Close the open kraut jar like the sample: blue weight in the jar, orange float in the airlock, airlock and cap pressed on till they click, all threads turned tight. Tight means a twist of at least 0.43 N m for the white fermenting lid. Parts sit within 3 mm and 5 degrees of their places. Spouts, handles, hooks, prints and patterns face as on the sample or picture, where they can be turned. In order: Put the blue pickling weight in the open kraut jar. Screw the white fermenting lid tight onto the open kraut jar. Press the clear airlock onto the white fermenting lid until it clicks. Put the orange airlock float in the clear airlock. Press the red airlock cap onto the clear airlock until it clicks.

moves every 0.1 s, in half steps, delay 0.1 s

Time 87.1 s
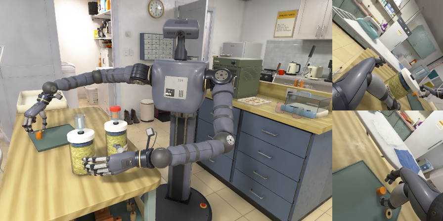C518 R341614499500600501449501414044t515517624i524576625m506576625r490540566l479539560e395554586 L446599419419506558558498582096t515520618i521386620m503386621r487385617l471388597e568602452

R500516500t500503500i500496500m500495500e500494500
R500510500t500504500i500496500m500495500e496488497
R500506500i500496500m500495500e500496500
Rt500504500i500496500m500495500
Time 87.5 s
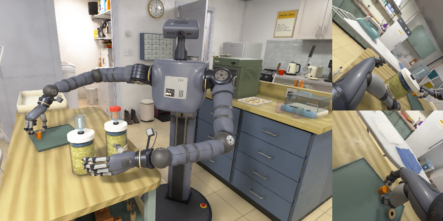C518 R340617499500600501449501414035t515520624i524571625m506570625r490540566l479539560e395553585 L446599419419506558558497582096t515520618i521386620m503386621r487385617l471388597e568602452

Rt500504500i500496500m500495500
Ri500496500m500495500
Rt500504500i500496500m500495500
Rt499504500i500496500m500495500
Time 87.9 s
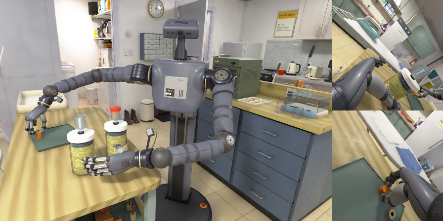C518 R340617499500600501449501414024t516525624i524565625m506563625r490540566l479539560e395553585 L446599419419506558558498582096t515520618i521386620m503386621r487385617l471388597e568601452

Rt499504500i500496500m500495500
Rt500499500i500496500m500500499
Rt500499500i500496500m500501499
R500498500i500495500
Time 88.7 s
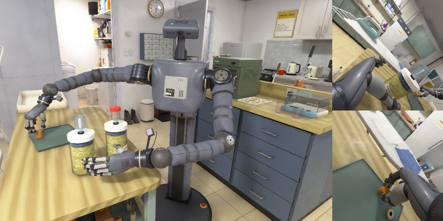C518 R341614499500600501449501414020t515526625i524561626m506562625r490540566l479539560e395554586 L446599419419506558558498582096t515520618i521386620m503386621r487385617l471388597e568601452

R545418465500484500500t500507499i499495499m500496499r500500497l501500497
R564418449500484500500t500508498m500495498r500500497l501501497
R577424438500482500500i499495498
R584434435500482500500t501510498r500500497l500501498
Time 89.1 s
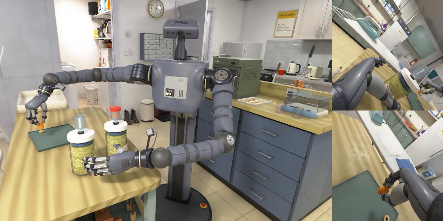C518 R350598492500600500458500409019t515527624i523560626m507561625r490540562l479539556e395552585 L446599419419506558558498582096t515520618i521386620m503386621r487385617l471388597e568601452

R586440434499482498500t501509498m499496499r500500497l500500498
R587442431501482497500t501510498l500500498
R587442431502482499500t501509498r500501498l500501498
R587442431500482500500r500501498
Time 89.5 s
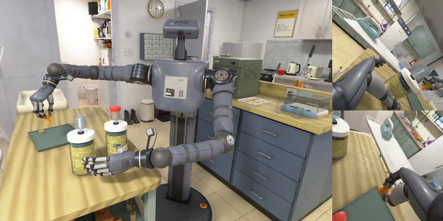C518 R368584478500600501471501404018t515527624i524560625m506561625r490540559l479540553e391548578 L446599419419506558558498582096t515520618i521386620m503386621r487385617l471388597e568601452

R588442433499482498500l500501499
R588442433499482498500r499501499l500501499
R588440433500482500500e489452432
R587440431500482500500e493446426
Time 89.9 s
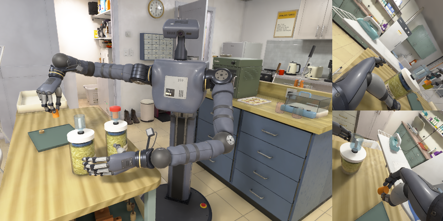C518 R388571462500600501485501401018t515527624i524560625m506561625r490541557l478541551e387538562 L446599419419506558558498582096t515520618i521386620m503386621r487385617l471388597e568601452

R585440432500482500500t500509498r500502499e498444423
R588444433499482498500e504446425
R588446433499482498500
R588454433500482500500
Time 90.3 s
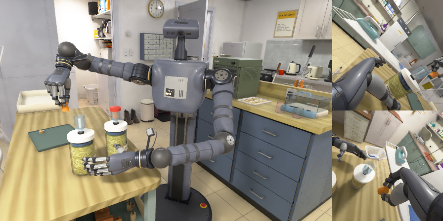C518 R405560449500600501497501400018t515527624i524560625m506561625r490543556l478542551e387529550 L446599419418506558558498582096t515520618i521386620m503386621r487385617l471388597e568601452

R579478437500484500500
R564504449499486498500
R539522470499490498500
R514526489
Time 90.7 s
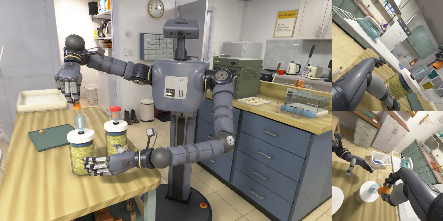C518 R423555436500600502510502400018t515527624i524560625m506561625r490543556l478542551e391521532 L446599419418506558558498582096t515520618i521386620m503386621r487385617l471388597e568601452

R504518498498498501500
R501508502
hold
hold
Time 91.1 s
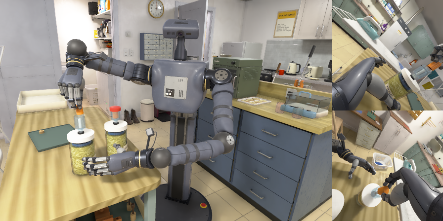C518 R423558435500600501511501401018t515527624i524560625m506561625r490543556l478542551e390522532 L446599419419506558558498582096t515520618i521386620m503386621r487385617l471388597e568601452

R500500500498500505500e503490501
R502500499496500511500
R504500500495500513500
R504502498497500512500
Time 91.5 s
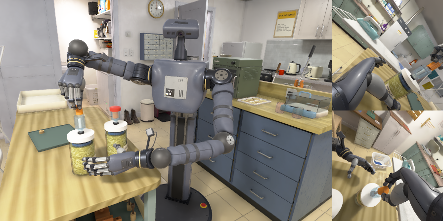C518 R423559435496600500511500401018t515527624i524560625m506561625r490543556l478542551e391521532 L446599419419506558558498582096t515520618i521386620m503386621r487385617l471388597e568601452

R502510499498500510500
R500518500
R499524503
R499526503
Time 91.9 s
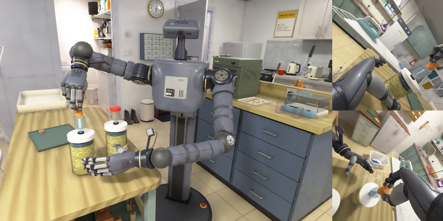C518 R424560435489599498511499401018t515527624i524560625m506561625r490543556l478542551e391521532 L446599419419506558558498582096t515520618i521386620m503386621r487385617l471388597e568601452

R500522500t501508498i499496499m500495498
R502514499
R502506499
hold
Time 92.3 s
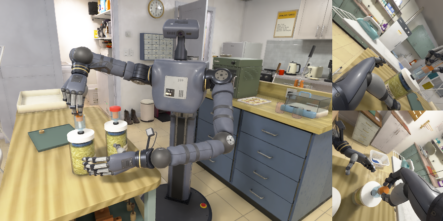C518 R424565435490599498511499401018t515527624i523560625m506561625r490543556l478542551e390522532 L446599419419506558558498582096t515520618i521386620m503386621r487385617l471388597e568601452

hold
Rt500507498i500497499m500497498
R500500500t500502500i500499500m500499500
Rt500499500i500501500m500501500
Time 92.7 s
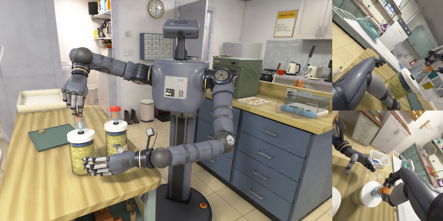C518 R424565435490599498511499401019t515527624i524560625m506561625r490543556l478542551e390523532 L446599419419506558558498582096t515520618i521386620m503386621r487385617l471388597e568601452

Rt500498500i500502500m500502500
Rt500498500i500503500m500503500
Rm500502500
Ri500504500m500503500r500499501l500499501
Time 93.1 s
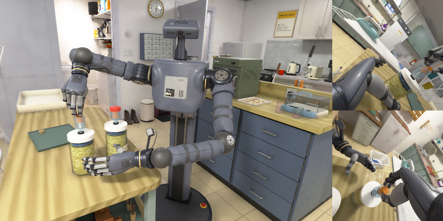C518 R424565435490599498511499401024t515525624i524563625m506563625r490543556l478542551e390523532 L446599419419506558558498582096t515520618i521386620m503386621r487385617l471388597e568601452

Rt500502500m500503500r500500503l500500503
Rr500499504l500499504
Rr500498507l501497504
Ri500501500l501498505
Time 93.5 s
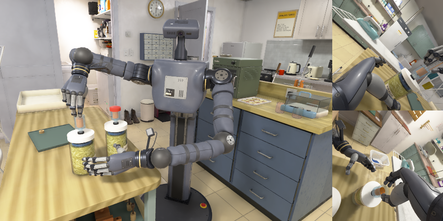C518 R424565435490599498511499401026t515526624i524566625m506567625r490542559l478541554e390523532 L446599419419506558558498582096t515520618i521386620m503386621r487385617l471388597e568601452

R500498500t500496500i500505500m500505500r500499504
R501486502500502500500t500488500i500513500m500513500r500500502
R498470505500508500500t500480500i500521500m500520500r500500502l500500502
R489456523499518498500t500477500i500523500m500522500
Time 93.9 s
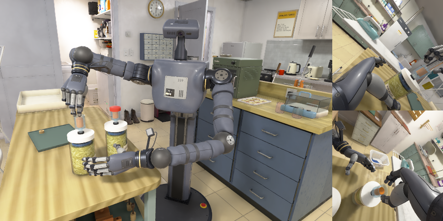C518 R423563435490599498510499401041t515519624i524574625m506575625r490540565l479539558e390522532 L446599419419506558558498582096t515520618i521386620m503386621r487385617l471388597e568601452

R475454545499526498500
R459484576498534496500e489510570
R449520596500540496500
R445550602500542496500
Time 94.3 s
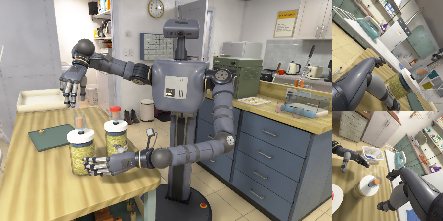C518 R416559449492600499485498401079t515499624i524594625m506593625r490540566l478539560e388524546 L446599419419506558558498582096t515520618i521386620m503386621r487385617l471388597e568601452

R447562597501542497500
R450570593501542497500
R452570592498542496500
R451570595498542496500
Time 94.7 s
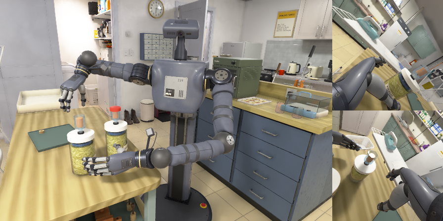C518 R406571467494600501459498409080t515499624i524594625m506594625r490540566l478539560e387535561 L446599419419506558558498582096t515520618i521386620m503386621r487385617l471388597e568601452

R451570595501540497500
R451576591501540497500
R455580586501542497500e541564580
R459586580501542497500e544556572
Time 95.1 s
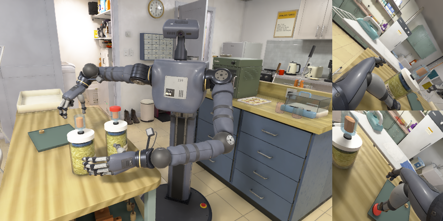C518 R394589489497600501431499428080t515499624i524594625m506594625r490540566l478539560e395554585 L446599419419506558558498582096t515520618i521386620m503386621r487385617l471388597e568601452

R463590569498540496500e544542563
R471592554499536498500e533522544
R481584538499532498500e515498522
R490564520499524498500e499480503
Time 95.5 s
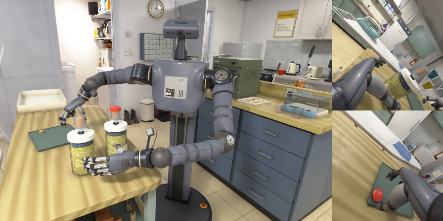C518 R388606500500600500415500447080t515499624i524594625m506594625r490540566l478539560e401560594 L446598419419507558558498582096t515520618i521386620m503386621r487385617l471388597e568601452

R497542508502514499500e489476492
R498520501500506500500e491480491
R500506500500502500500e496490495
Re499500498
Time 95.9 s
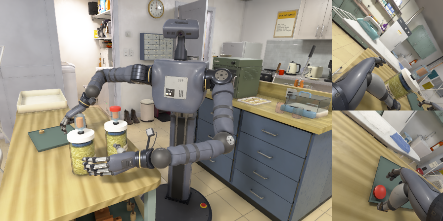C518 R387614502500600500411500455080t515499624i524594625m506594625r490540566l478539560e401556594 L446599419418506558558498582096t515520618i521386620m503386621r487385617l471388597e568601452

hold
hold
R500506500t500504500i500495500m500496500
R502514499t500511500m500495500e495488494
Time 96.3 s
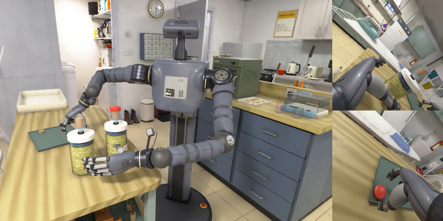C518 R387614502500600500411501455080t515499624i524594625m506594625r490540566l478539560e400556594 L446599419419506558558498582096t515520618i521386620m503386621r487385617l471388597e568601452

R502526499i500495500m500495500e490480489
R500530500t500504500i500495500m500495500e489478487
R500528500t500503500i500494500m500495500e491484491
R500520500t500503500i500498500m500498500e493488490
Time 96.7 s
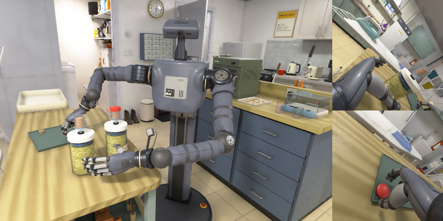C518 R387620502500600500411501455063t515508624i524586625m506586625r490540566l478539560e398552592 L446599419419506558558498582096t515520618i521386620m503386621r487385617l471388597e568602452

R496510497t501518498i499493500m500493499r500500498l501500498
R488502495t501504500i500497500m500497500r500499500l501500500
R485498492t500497500i500499500m500499500r500500501
R486500494r500500501l500500501
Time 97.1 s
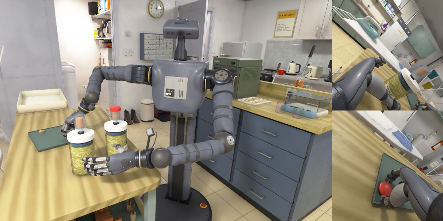C518 R386621501500600500411501455048t515518624i523581625m506582625r490540565l479539559e398551590 L446599419419506558558498582096t515520618i521386620m503386621r487385617l471388597e568602452

R491504495
R497508499i500501500
Rt500499500
hold
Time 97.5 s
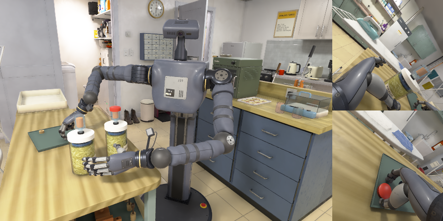C518 R384622501501600500411501455057t515511624i524583625m506583625r490540566l479539560e397550589 L446599419419506558558498582096t515520618i521386620m503386621r487385617l471388597e568602452

hold
Rt500505500i500495500m500495500
hold
Rt500505500i500495500
Rt500504500i500495500m500495500
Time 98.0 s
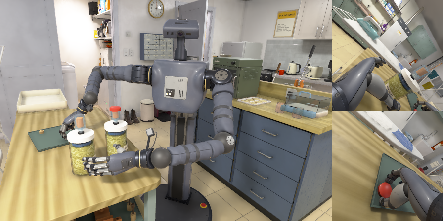C518 R384622501500600500411501455050t515514624i523579625m506579625r490540566l479539560e397550589 L446599419419506558558498582096t515520618i521386620m503386621r487385617l471388597e568602452

Rt500504500i500495500m500495500
Rt500504500i500495500
Rt500499500i500495500m500499500
Rt501515498i499494499m500494499r500500499l500500499
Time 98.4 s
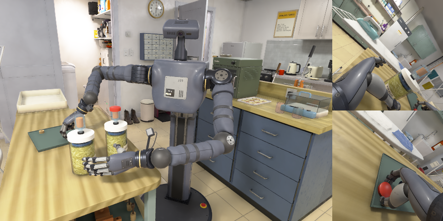C518 R384622501500600500411501455044t515516625i524575625m506575625r490540566l479539560e397550589 L446599419419506558558498582096t515520618i521386620m503386621r487385617l471388597e568602452

Rt503531492i499487497m500487496r500500497l500500497
Rt505543485i498481495m500481493l501500497
R500492500r500500497
R502478499500496500500t504541485i498477494m499478492r500500497l501501497
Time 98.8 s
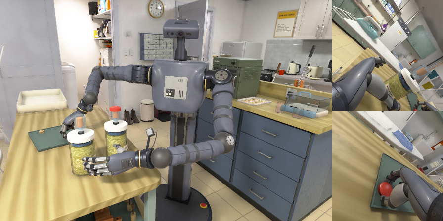C518 R384622501500600500411501455039t515520624i524574625m506574625r490540563l479539557e397550589 L446599419419506558558498582096t515520618i521386620m503386621r487385617l471388597e568602452

R504454494500488500500
R508426485500478500500t504541484r500500497
R518406469500470500500i496478494r500500497l500500498
R529396450500462500500e489500483
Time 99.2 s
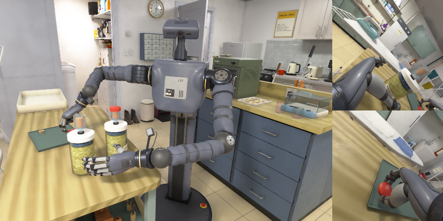C518 R386610498500600500416501446039t515519624i525573625m505573625r490540560l479540554e399551592 L446599419419506558558498582096t515520618i521386620m503386621r487385617l471388597e568602452

R539396434500458500500r500501497l500500498e476498460
R543402424500458500500
R547410417500458500500
R551416413500458500500m501479492r499501499l500501499
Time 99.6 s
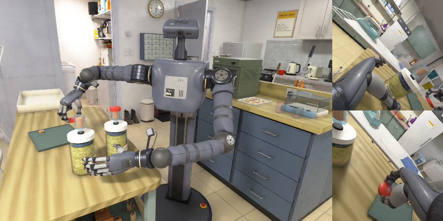C518 R394589484500600500436500423039t515520624i524573626m505573625r490541557l479540552e394549584 L446599419419506558558498582096t515520618i521386620m503386621r487385617l471388597e568601452

R554420409499460498500
R555422407499460498500
R555422407500458500500r500502499l500501499
R555422407500458500500
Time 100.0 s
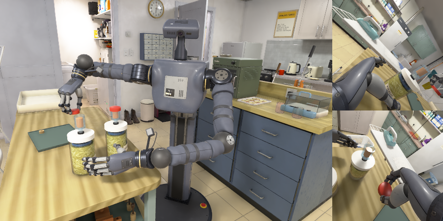C518 R407570462500600501466501406039t515519624i524573626m506574625r490542556l478541551e387538559 L446599419418506558558498582096t515520618i521386620m503386621r487385617l471388597e568601452

R555428407499458498500e500448400
R557436401499458498500e509444400
R555462407498462501500e514460404
R549502418498466501500e513486421
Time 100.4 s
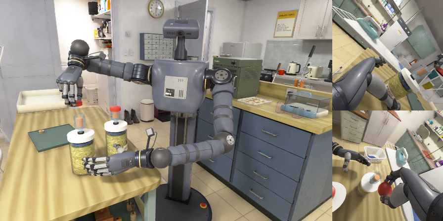C518 R419557442500600501496501400039t515519624i524573626m506574625r490543556l478542551e388527538 L446599419418506558558498582096t515520618i521386620m503386621r487385617l471388597e568601452

R535530443499472498500e508504447
R516538472499480498500e502512477
R502530495e499508498
R499514503498496501500e498504505
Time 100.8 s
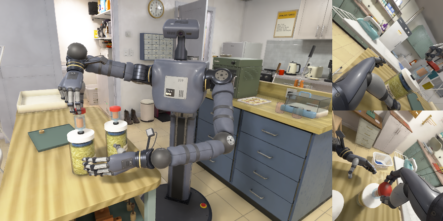C518 R423563434500600502511502401039t515519624i524573626m506574625r490543556l478542551e389528530 L446599419419506558558497582096t515520618i521386620m503386621r487385617l471388597e568601452

Re499502503
hold
hold
R498502501
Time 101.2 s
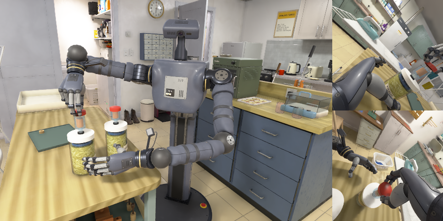C518 R424564434500600501512501401039t515519624i524573626m506574625r490543556l478542551e389528531 L446599419419506558558498582096t515520618i521386620m503386621r487385617l471388597e568601452

R497504504
R497506504
R499508503
R501510502
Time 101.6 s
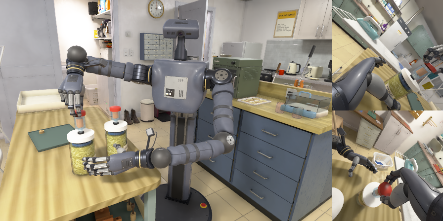C518 R423565435500600501512501401039t515519624i524573626m506574625r490543556l478542551e389529531 L446599419419506558558498582096t515520618i521386620m503386621r487385617l471388597e568601452

R500510500
R500510500
R500510500
R501510502
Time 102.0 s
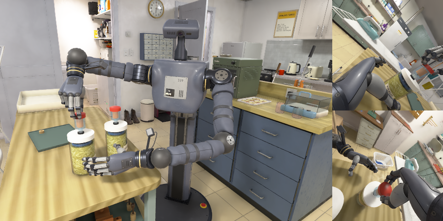C518 R423567435500600501512501401039t515519624i524573626m506574625r490543556l478542551e389530532 L446599419419506558558498582096t515520618i521386620m503386621r487385617l471388597e568601452

R500510500
R500512500
R500516500
R500520500502500499500
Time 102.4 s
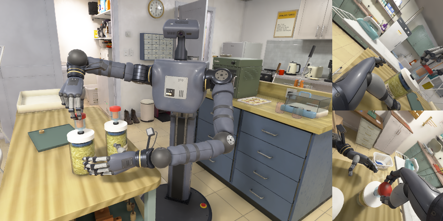C518 R423568435500600500512500401039t515519624i524573625m506574625r490543556l478542551e389530532 L446598419419506558558498582096t515520618i521386620m503386621r487385617l471388597e568601452

R500524500
R499502498500500500500
R497500499503500501500
hold
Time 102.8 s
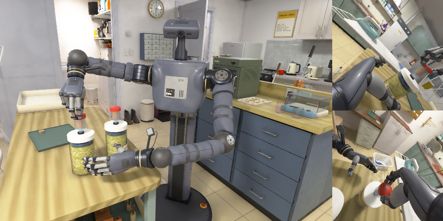C518 R423567435500600500512500401039t515519624i524573625m506573625r490543556l478542551e389531532 L446599419419506558558498582096t515520618i521386620m503386621r487385617l471388597e568602452

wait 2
R500504500
Rt503531491i498485496m500485495
R501502502502500499500t501509499i499496499m500495499
Rt500499500i500501500m500501500
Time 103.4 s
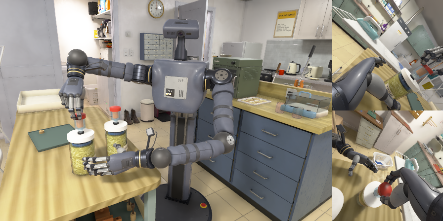C518 R423567435500600501512501401040t515518624i524573625m506574625r490543556l478542551e389530532 L446599419419506558558498582096t515520618i521386620m503386621r487385617l471388597e568601452

Rt500498500i500502500m500502500
R500500500t500497500i500503500m500503500
Rt500496500i500504500m500504500
R500496500t500489499i500511500m500512500r500499502l500499501
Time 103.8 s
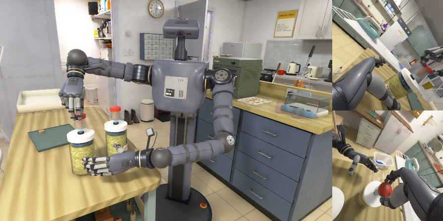C518 R423568435500600501512501401046t515515624i524576625m506577625r490543556l478542551e389530532 L446599419419506558558498582096t515520618i521386620m503386621r487385617l471388597e568601452

R500492500t500492500i500509500m500509500r500498506l501498505
R500488500t500496500i500506500m500505500r500498504l500499504
R501484502r500498507l501499506
R501482502r500499505
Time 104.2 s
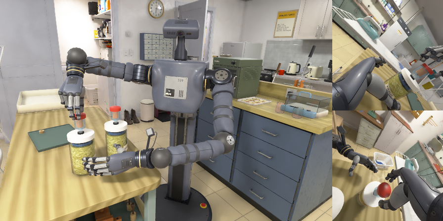C518 R423566435500600501512501401063t515507624i524585625m506586625r490541560l478540555e389530532 L446599419419506558558498582096t515520618i521386620m503386621r487385617l471388597e568601452

R500488500l501499504
Rr500500502l500500502
hold
Rr500500501
Rt501501500i500501500
Rt519506501i500511499m500505501r500500502
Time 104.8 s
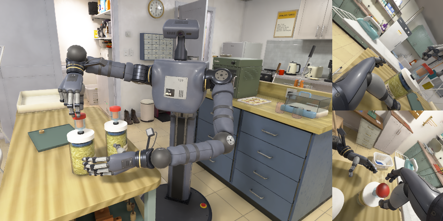C518 R423564435500600501512501401062t515508624i524585625m506585625r490540566l478539559e389529531 L446599419419506558558498582096t515520618i521386620m503386621r487385617l471388597e568601452

Rt545532493i501529493m500523501r499501521l501497506
Rt554556477i502548479m499548492r495531550l496510533
Rt536573459i502545475m498555481r493584543l486546544
Rt499569455m498542477r493601509l479580521
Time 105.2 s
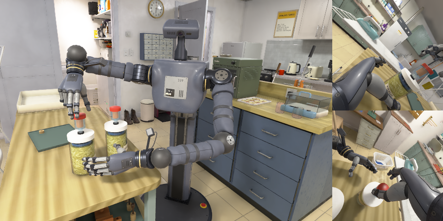C518 R423564435500600501512501401061t567546613i526624614m506620624r488551604l480540580e389529531 L446599419419506558558498582096t515520618i521386620m503386621r487385617l471388597e568601452

Rt485544470i501511490m499521484r496576482
Rt483522484i500503496m500509491
Rt492506496m500504497r500508492l500513489
R502502499t496503499i500500499m500502498r500502497l501507493
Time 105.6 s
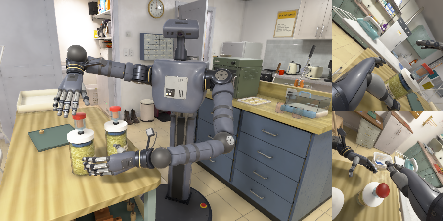C518 R423564435500600501512501401031t560601575i527642599m504651604r482644599l459616592e389529531 L446599419419506558558498582096t515520618i521386620m503386621r487385617l471388597e568601452

R504506498493500499500i500499500r500500499
R505516497486500498500i501503496r500499500
R508528494477500498500r500499500
R512538492468502498500r500503496
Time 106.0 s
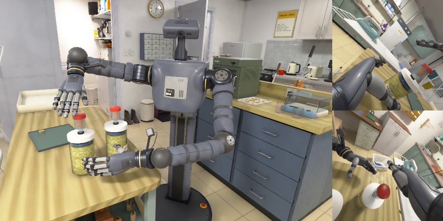C518 R424565434501600496512496401027t556604574i526639603m504653602r482641602l460622585e388531533 L446599419419506558558498582096t515520618i521386620m503386621r487385617l471388597e568601452

R516550488458502496500i500504495r500505494
R518558487453500494500
R516558492457498494500
R512548497467498496500
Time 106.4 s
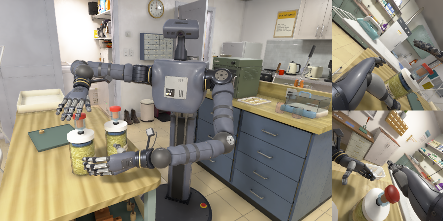C518 R427575431503595468510468406028t556604574i526641601m504653602r483641602l460623585e386539541 L446599419419506558558498582096t515520618i521386620m503386621r487385617l471388597e568601452

R508536498481500498500i500499500
R504530500493500499500i500503496
R502524499
R497520499
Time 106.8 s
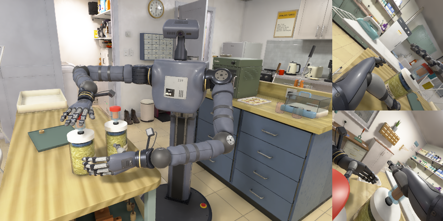C518 R429584430506589454510454412027t556604574i526639602m504653602r483642602l460623585e386545545 L446599419419506558558498582096t515520618i521386620m503386621r487385617l471388597e568601452

R497522499
R498530501i501503496e500502496
R498538501i500499500
R497546499i501503496
